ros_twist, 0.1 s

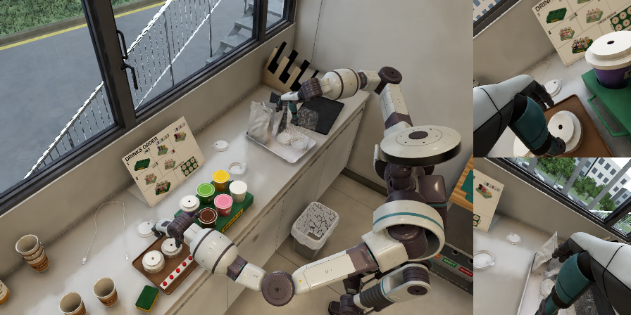R 583 -470 340, 0 -1 -100, 77 -64 0, 116, tips 21 -10 153, 30 126 155, 6 126 155. L 964 240 85, -1 0 -100, -94 33 1, 75, tips 21 -10 153, 29 -105 154, 5 -105 154. Base. Camera 431 1090 1579, 18 -68 -71, -96 -27 1

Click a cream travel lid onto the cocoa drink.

right_twist: {linear: {x: 0.000, y: 0.000, z: 0.000}, angular: {x: 0.00, y: 0.00, z: 0.00}}
right_gripper: {position: 0.116}
right_thumb: {thumb_x: 0.000, thumb_y: 0.000, thumb_z: 0.000}
right_index: {index_x: 0.000, index_y: 0.000, index_z: 0.000}
right_middle: {middle_x: 0.000, middle_y: 0.000, middle_z: 0.000}
left_twist: {linear: {x: 0.000, y: 0.000, z: 0.000}, angular: {x: 0.00, y: 0.00, z: 0.00}}
left_gripper: {position: 0.075}
left_thumb: {thumb_x: 0.000, thumb_y: 0.000, thumb_z: 0.000}
left_index: {index_x: 0.000, index_y: 0.000, index_z: 0.000}
left_middle: {middle_x: 0.000, middle_y: 0.000, middle_z: 0.000}
cmd_vel: {linear: {x: 0.000, y: 0.000}, angular: {z: 0.00}}
